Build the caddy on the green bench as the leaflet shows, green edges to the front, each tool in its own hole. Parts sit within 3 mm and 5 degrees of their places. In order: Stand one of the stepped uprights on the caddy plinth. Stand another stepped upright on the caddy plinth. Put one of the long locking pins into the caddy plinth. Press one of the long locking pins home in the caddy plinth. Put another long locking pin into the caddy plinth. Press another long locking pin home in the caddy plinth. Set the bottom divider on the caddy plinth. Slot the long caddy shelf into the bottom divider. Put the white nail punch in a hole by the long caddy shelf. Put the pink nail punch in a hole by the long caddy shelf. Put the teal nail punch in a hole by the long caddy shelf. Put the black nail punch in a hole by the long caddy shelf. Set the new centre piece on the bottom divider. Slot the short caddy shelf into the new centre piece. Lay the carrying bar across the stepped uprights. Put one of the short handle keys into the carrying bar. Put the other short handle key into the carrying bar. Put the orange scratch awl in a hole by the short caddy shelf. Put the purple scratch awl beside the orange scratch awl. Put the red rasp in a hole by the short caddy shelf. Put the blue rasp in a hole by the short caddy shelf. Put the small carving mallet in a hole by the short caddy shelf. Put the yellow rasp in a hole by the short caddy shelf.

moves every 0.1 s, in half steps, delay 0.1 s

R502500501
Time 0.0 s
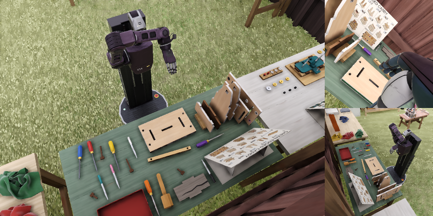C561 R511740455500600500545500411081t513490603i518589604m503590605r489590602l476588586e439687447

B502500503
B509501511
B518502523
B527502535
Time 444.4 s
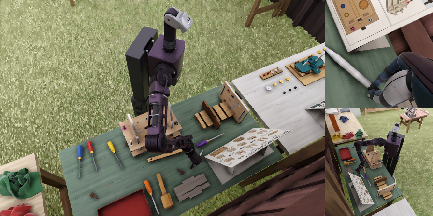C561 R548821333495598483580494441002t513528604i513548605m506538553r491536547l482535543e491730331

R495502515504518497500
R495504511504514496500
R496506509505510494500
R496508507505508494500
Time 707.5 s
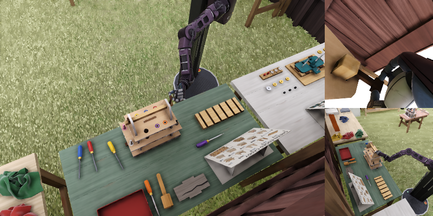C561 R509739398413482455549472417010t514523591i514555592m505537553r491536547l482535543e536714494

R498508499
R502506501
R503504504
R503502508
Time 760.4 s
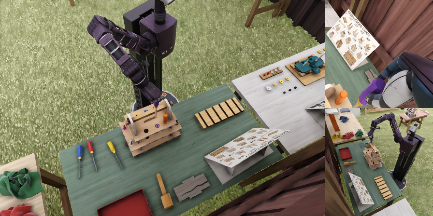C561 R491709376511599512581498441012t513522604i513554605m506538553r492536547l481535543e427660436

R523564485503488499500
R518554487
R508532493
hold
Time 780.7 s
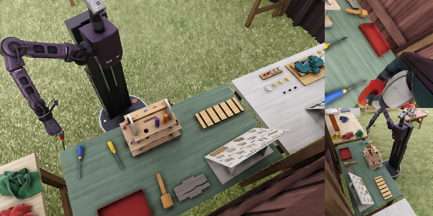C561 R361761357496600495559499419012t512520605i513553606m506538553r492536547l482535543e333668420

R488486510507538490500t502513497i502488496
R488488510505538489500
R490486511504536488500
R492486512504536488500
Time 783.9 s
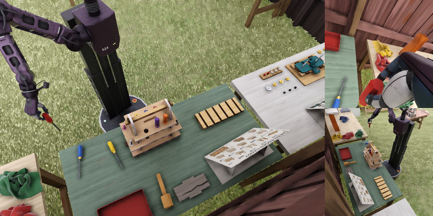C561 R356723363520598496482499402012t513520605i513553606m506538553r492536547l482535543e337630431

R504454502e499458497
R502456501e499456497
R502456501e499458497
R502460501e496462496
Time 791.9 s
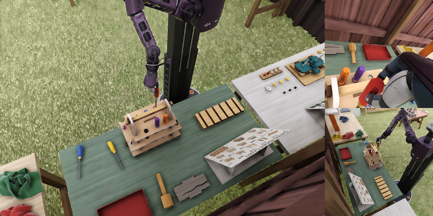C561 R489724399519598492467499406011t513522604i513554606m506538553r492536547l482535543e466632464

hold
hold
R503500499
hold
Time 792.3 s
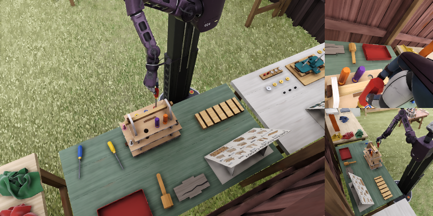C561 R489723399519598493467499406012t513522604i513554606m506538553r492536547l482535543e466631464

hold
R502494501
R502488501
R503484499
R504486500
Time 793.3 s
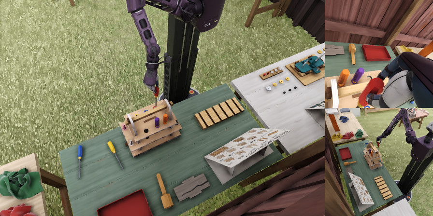C561 R489721399519598493467499406012t513522604i513554606m506538553r492536547l482535543e468628465

R500504496
R498506495
R498506495
R497508496
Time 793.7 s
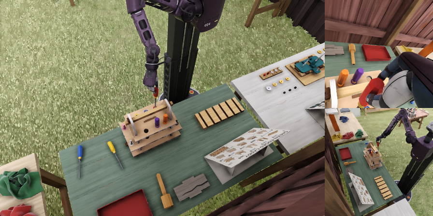C561 R488722398519598493467499406012t513522604i512554606m506538553r492536547l482535543e467630464

R501510498
R503510499
R502510501
R502510501
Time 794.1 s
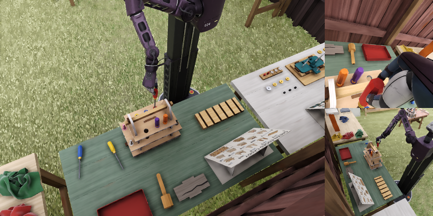C561 R488724398519598493467500406012t513522604i512554606m506538553r492536547l482535543e466632464

R502510501
R504510500
R504510500
R502512501
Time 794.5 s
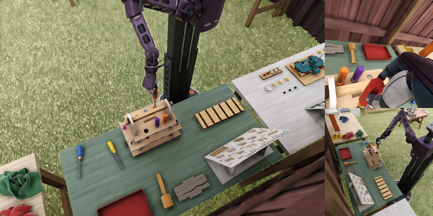C561 R488726398519598493467499406012t513522604i512554606m506538553r492536547l482535543e465634463

R502510501
R502508501
hold
hold
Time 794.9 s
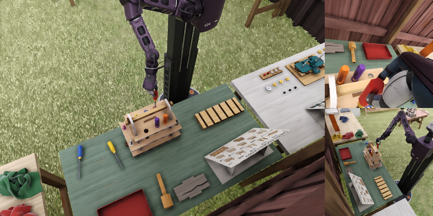C561 R488728398519598493467499406012t513522604i512554606m506538553r492536547l482535543e464636463

hold
hold
hold
R504498502
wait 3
R500518509494500499500
R496536518490500497500
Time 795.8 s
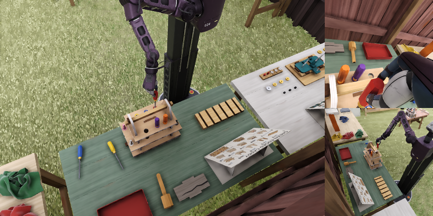C561 R488729399519598491467498406012t513522604i512554606m506538553r492536547l482535543e463637463

R495552520489498495500
R496558516491498496500
R500560509
R504558502
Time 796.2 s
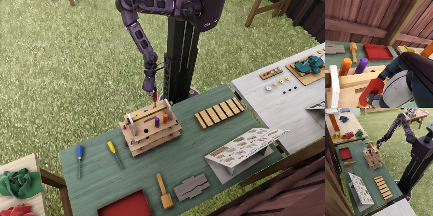C561 R487739401522596486468494406012t513522604i512554606m506538553r492536547l482535543e457650466

R504552500
R504546500
R502542501
R502540501
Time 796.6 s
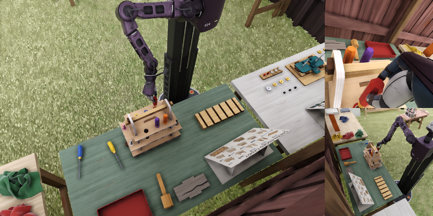C561 R487749401522596486468494406012t513522604i512554606m506538553r492536547l482535543e456658462

R502530501
R503518499
hold
hold
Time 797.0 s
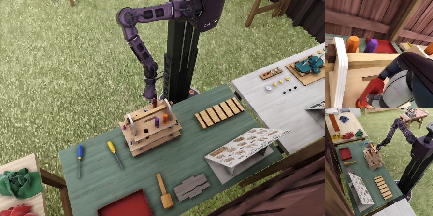C561 R487755401522596486468493406012t513522604i512554606m506538553r492536547l482535543e457661460

hold
R502502501
hold
hold
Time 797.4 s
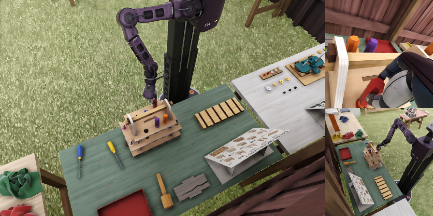C561 R487755401522596486468493406012t513522604i512554606m506538553r492536547l482535543e457661460

R503498499
Rt502511497
hold
hold
R504500502t500507499i501492498
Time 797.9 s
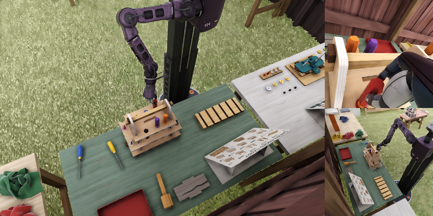C561 R487755401522596486468494406012t513521604i513554606m506538553r492536547l482535543e457661460

Rt499502500i500499500
Rt500499500i500502500
Rt500497500i500504500
Rt500492500i500510499m500500501r500499501l500500501
Rt500490500i500512499m500501503r500499504
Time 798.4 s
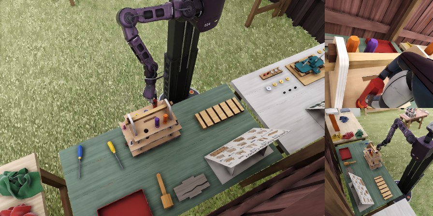C561 R487755401522596486468494406016t513519604i512557606m506538553r492536547l482535543e457661460

Rt500496500i500507499m500498506r500499503l501498504
Rm499498506r500499506l500499503
R503492499i500499500m499499506l500499505
R502474501
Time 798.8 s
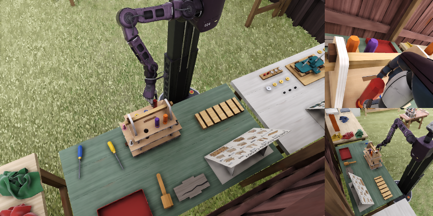C561 R487754401522596486468494406025t513513604i512566605m505536560r492534554l482533547e457661460

R501450503r500500502l501499503
R499430506
R496424507
R495434506
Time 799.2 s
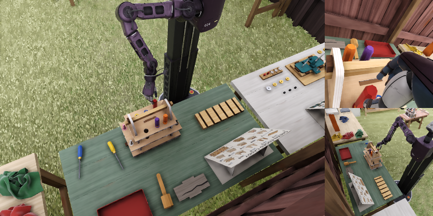C561 R486744402522596486467493406025t513513604i512565605m505537562r492534555l482533550e456652466

R496452503
R500476500
hold
hold
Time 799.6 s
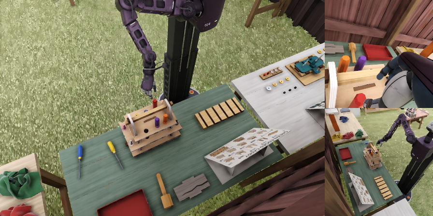C561 R485736403522596486468494406025t513513604i512565605m505537562r492534556l482533550e457646469

hold
hold
B501496497
B503488490
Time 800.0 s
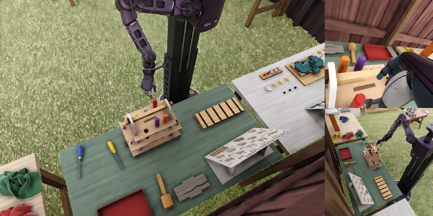C561 R485736403522596486467493406025t513513604i512565605m505537562r492534556l482533550e457646468

B506478481
R496504496500500500500 B508468474
B509460467
B510454462
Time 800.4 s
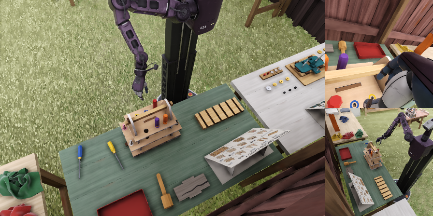C561 R463736398521596484459493409025t513513604i512565605m505537562r492534556l482533550e443647467

B512450459
B512449457
B512449457
B511451459
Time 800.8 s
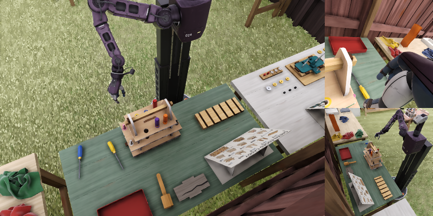C561 R434736395519596481449493414025t513513604i512565605m505537562r492534556l482533550e420647466

B510455463
B509461468
B508469475
R508496502 B505478482
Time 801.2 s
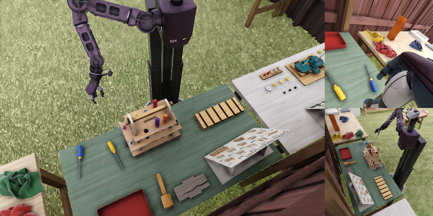C561 R407737395517596480440493420025t513513604i512565605m505537562r492534556l482533550e402646467

B503489490
B503495494
B506491490
B513480481
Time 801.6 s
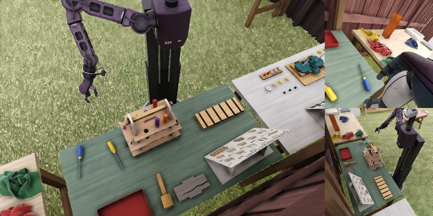C561 R404735396516596479439493421025t513513604i512565605m505537562r492534556l482533550e398646467

B519469470
B525460461
B528454455
B530451453
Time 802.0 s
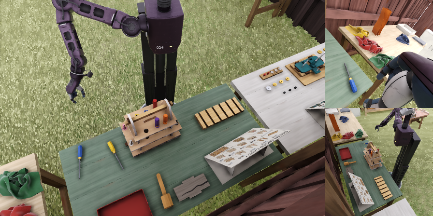C561 R379736394514596478430493429025t513513604i512565605m505537562r492534556l482533550e382647466

B530450452
B529451453
B526455456
B522463464
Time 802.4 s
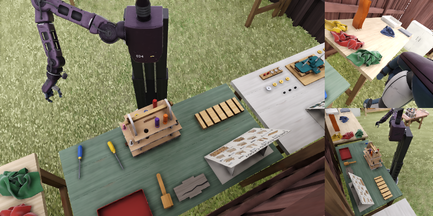C561 R348736397510596476421493439025t513513604i512565605m505537562r492534556l482533550e362646468

B518472472
B512483482
B505493492
hold
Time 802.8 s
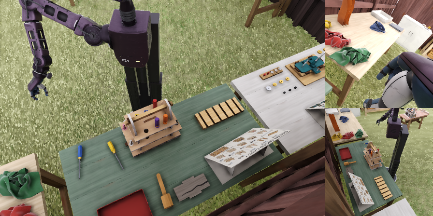C561 R336737399509596475417494444025t513513604i512565605m505537562r492534556l482533550e354646469

hold
hold
hold
hold
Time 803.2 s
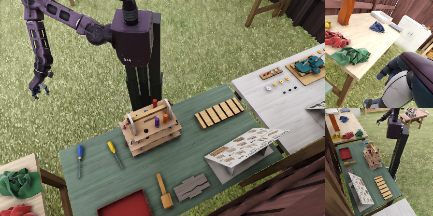C561 R337736400509596475417493444025t513513604i512565605m505537562r492534556l482533550e354647469

hold
hold
hold
hold
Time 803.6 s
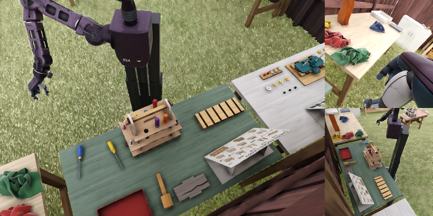C561 R337736400509596475417493444025t513513604i512565605m505537562r492534556l482533550e354646469

hold
R510522485504502502500
R521546470510504503500
R533570456514506503500
